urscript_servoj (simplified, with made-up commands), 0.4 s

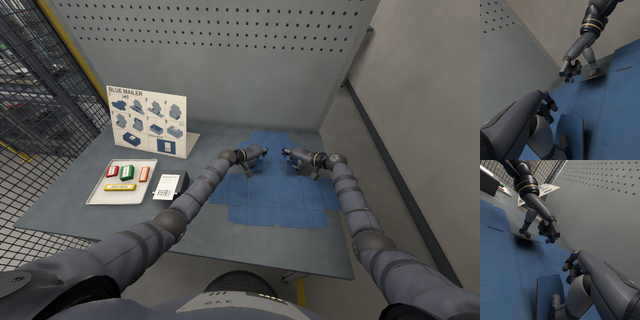R joints 30 18 -11 58 77 -53 -71, 654 -187 34, 26 31 -91, 60 69 40, 31, tips 16 15 107, 16 78 107, 6 43 74, -10 40 66, -21 39 59. L joints 32 -1 -29 58 51 -34 -43, 652 -50 32, 28 -30 -91, -63 66 -40, 31, tips 16 -15 107, 16 -78 108, 6 -43 75, -10 -40 66, -21 -39 60. Torso joints 824. Base. Head 4 51. Camera 126 6 679, 63 5 -78, 8 -100 0
right: servoj([0.5177, 0.3069, -0.1963, 1.0161, 1.3377, -0.9223, -1.2351])
right: rq_move(173)
right: set_thumb([0.016, 0.015, 0.107])
right: set_index([0.016, 0.078, 0.107])
right: set_middle([0.006, 0.043, 0.074])
right: set_ring([-0.010, 0.040, 0.066])
right: set_little([-0.021, 0.039, 0.059])
left: servoj([0.5630, -0.0129, -0.5035, 1.0054, 0.8931, -0.5852, -0.7501])
left: rq_move(173)
left: set_thumb([0.016, -0.015, 0.107])
left: set_index([0.016, -0.078, 0.108])
left: set_middle([0.006, -0.043, 0.075])
left: set_ring([-0.010, -0.040, 0.066])
left: set_little([-0.021, -0.039, 0.060])
set_torso([0.824])
set_base([0.000, 0.000, 0.0000])
set_head([0.0756, 0.8891])

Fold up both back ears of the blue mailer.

right: servoj([0.5449, 0.2903, -0.2712, 0.9884, 1.1865, -0.8717, -1.0874])
right: rq_move(177)
right: set_thumb([0.015, 0.016, 0.106])
right: set_index([0.016, 0.077, 0.108])
right: set_little([-0.021, 0.039, 0.060])
left: servoj([0.6354, -0.0322, -0.6155, 0.8941, 0.7498, -0.5702, -0.5210])
left: rq_move(175)
left: set_thumb([0.016, -0.015, 0.106])
left: set_index([0.015, -0.078, 0.108])
left: set_middle([0.006, -0.044, 0.075])
set_torso([0.825])
